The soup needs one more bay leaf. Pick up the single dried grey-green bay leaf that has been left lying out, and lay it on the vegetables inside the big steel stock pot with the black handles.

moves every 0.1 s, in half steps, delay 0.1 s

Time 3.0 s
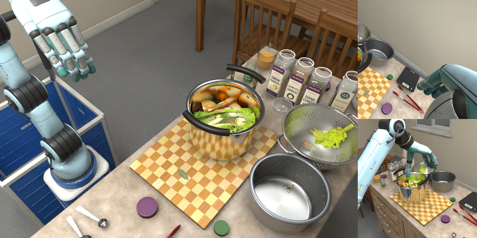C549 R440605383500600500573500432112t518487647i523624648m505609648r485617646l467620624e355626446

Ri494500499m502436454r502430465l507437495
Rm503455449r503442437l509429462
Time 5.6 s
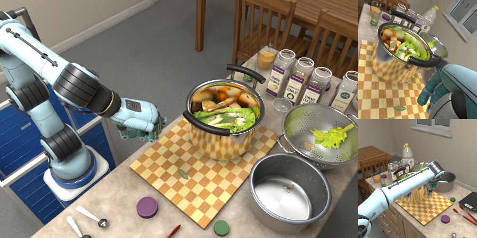C549 R480674374499600500595501530015t520532627i521577628m507552588r488548578l474546570e371625435

R557600488501458498500t500501500i500500501m500501500r500500501l501500500
R560606486501458498500i499503501m500500501r500500501
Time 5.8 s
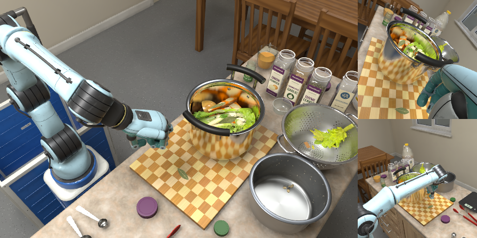C549 R483680373500600500592501539017t520531628i521579630m507552588r488548579l475546571e377625430

R561608487501460498500
R564610486500462500500i500501500
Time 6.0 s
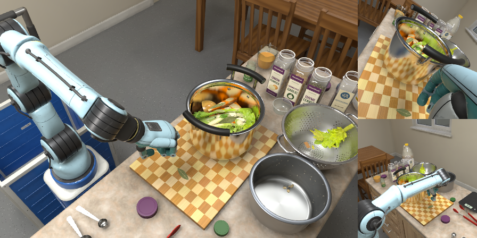C549 R489690372500600500586500550016t520532628i520580630m508552589r488548579l475546571e383626424

R563606488500470500500
R561602487
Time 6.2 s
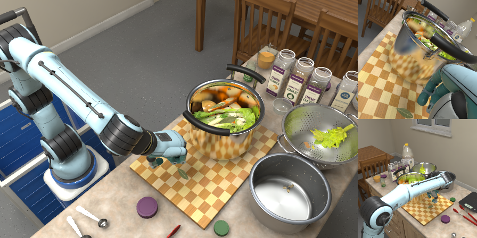C549 R494699371500600499581501559016t520532628i520580630m508552589r488548579l475546571e390627419

R552586490501492498500
R541568491
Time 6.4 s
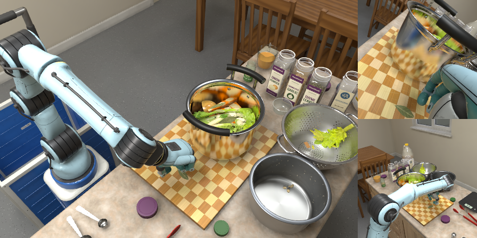C549 R500709370500600500579500562016t520532628i520580630m508552589r488548579l475546571e395628415

R525544494
R514522496
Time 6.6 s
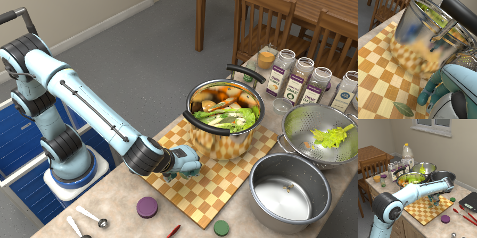C549 R502713369500600500578500562016t520532628i520580630m508552589r488548579l475546571e398629413

hold
R500500500500500500500
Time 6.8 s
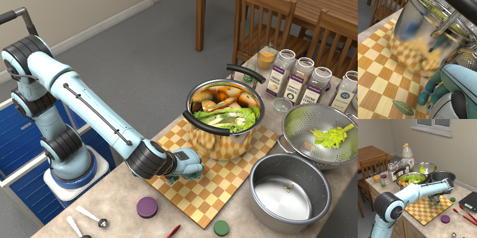C549 R502713369500600500578500562016t520532628i520580630m508552589r488548579l475546571e399629412

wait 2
R502506507
R502514513
R503524522
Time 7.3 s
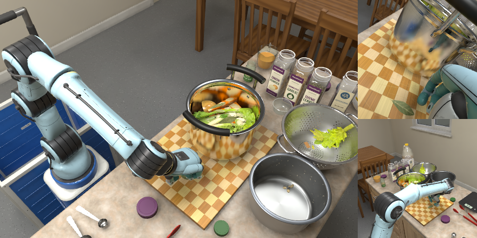C549 R503713369500600500578500562016t520532628i520580630m508552589r488548579l475546571e399630412

R504530525
R503536522
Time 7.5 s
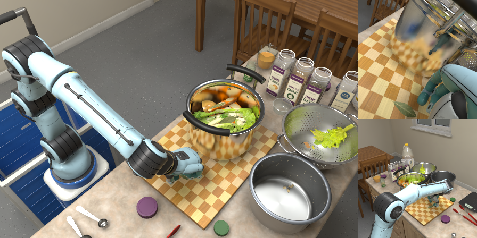C549 R503716371500600500578500562016t520532628i520580630m508552589r488548579l475546571e399630413

R503538516
R501534509
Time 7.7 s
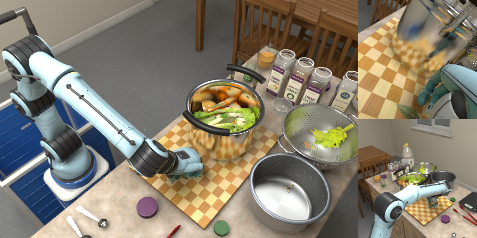C549 R503720373500600500578500562016t520532628i520580630m508552589r488548579l475546571e399630413

R501526504
R499516502
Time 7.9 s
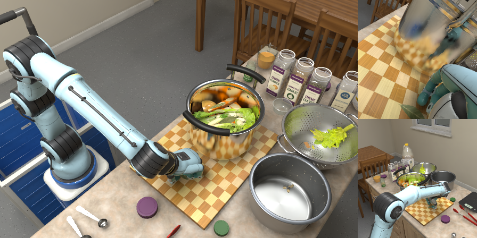C549 R503722374500600500579500562016t520532628i520580630m508552589r488548579l475546571e399630413

hold
hold
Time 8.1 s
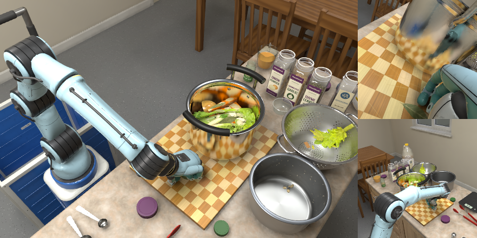C549 R503723374500600500578500562016t520532628i521580629m508552589r488548579l475546571e399630413

hold
hold
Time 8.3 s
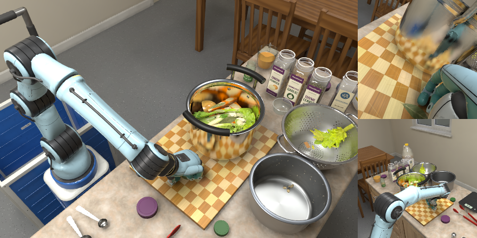C549 R503723374500600500578500562016t520532628i521580629m508552589r488548579l475546571e399630413

hold
Rt501504500i500496500
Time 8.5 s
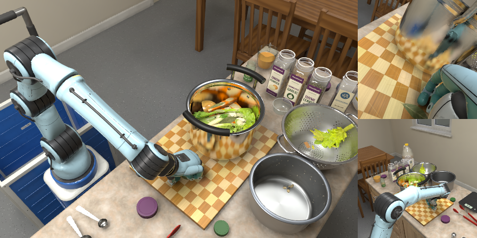C549 R503723374500600500579500562016t520532628i521580629m508552589r488548579l475546571e399630413

Rt501505500
Ri501496500
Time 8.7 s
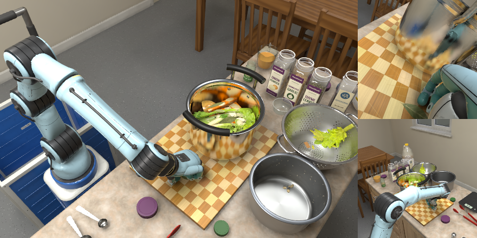C549 R503723374500600500579500562013t520534628i521578629m508552589r488548579l475546571e399630413

Ri500496501
Ri500496501
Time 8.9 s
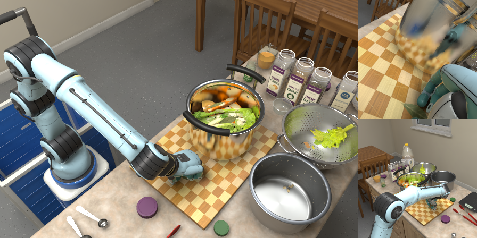C549 R503723374500600500578500562010t521537628i521576629m508552589r488548579l475546571e399630413

Rt500501500i500496501
Rt500502500i501496501
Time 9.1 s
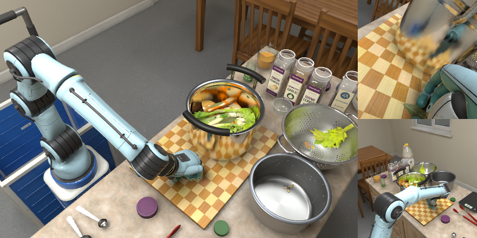C549 R503723374500600500578500562007t521537628i521573629m508552588r488548579l475546571e399630413

Rt500503500i501496500
Rt500503500i500496500
